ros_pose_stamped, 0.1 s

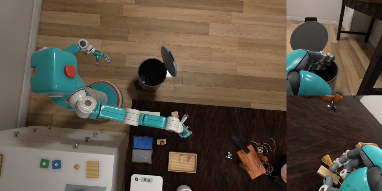R 367 -561 791, 33 -9 -94, -7 -100 7, 2, tips 11 21 72, 12 37 74, 4 29 46, -6 27 41, -14 26 37. L 255 64 641, -38 -79 -48, -89 45 -4, 63, tips 10 8 81, 14 -69 82, 3 -70 83, -8 -70 80, -19 -69 68. Camera 262 -323 1639, 5 6 -100, 76 -65 0
right_pose: {position: {x: 0.3669, y: -0.5614, z: 0.7910}, orientation: {x: 0.984, y: -0.028, z: 0.171, w: 0.040}}
right_gripper: {position: 0.0021}
right_thumb: {thumb_x: 0.0110, thumb_y: 0.0210, thumb_z: 0.0718}
right_index: {index_x: 0.0119, index_y: 0.0372, index_z: 0.0737}
right_middle: {middle_x: 0.0042, middle_y: 0.0289, middle_z: 0.0455}
right_ring: {ring_x: -0.0064, ring_y: 0.0267, ring_z: 0.0406}
right_little: {little_x: -0.0141, little_y: 0.0259, little_z: 0.0366}
left_pose: {position: {x: 0.2545, y: 0.0641, z: 0.6412}, orientation: {x: 0.442, y: -0.739, z: 0.282, w: 0.424}}
left_gripper: {position: 0.0634}
left_thumb: {thumb_x: 0.0099, thumb_y: 0.0076, thumb_z: 0.0814}
left_index: {index_x: 0.0139, index_y: -0.0694, index_z: 0.0821}
left_middle: {middle_x: 0.0026, middle_y: -0.0697, middle_z: 0.0827}
left_ring: {ring_x: -0.0083, ring_y: -0.0702, ring_z: 0.0802}
left_little: {little_x: -0.0186, little_y: -0.0686, little_z: 0.0676}

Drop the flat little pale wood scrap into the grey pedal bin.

right_pose: {position: {x: 0.3672, y: -0.5618, z: 0.7919}, orientation: {x: 0.984, y: -0.028, z: 0.171, w: 0.039}}
right_gripper: {position: 0.0005}
right_thumb: {thumb_x: 0.0114, thumb_y: 0.0244, thumb_z: 0.0705}
right_index: {index_x: 0.0123, index_y: 0.0341, index_z: 0.0723}
right_middle: {middle_x: 0.0042, middle_y: 0.0288, middle_z: 0.0459}
right_ring: {ring_x: -0.0065, ring_y: 0.0272, ring_z: 0.0401}
right_little: {little_x: -0.0141, little_y: 0.0268, little_z: 0.0366}
left_pose: {position: {x: 0.2547, y: 0.0641, z: 0.6411}, orientation: {x: 0.441, y: -0.739, z: 0.282, w: 0.424}}
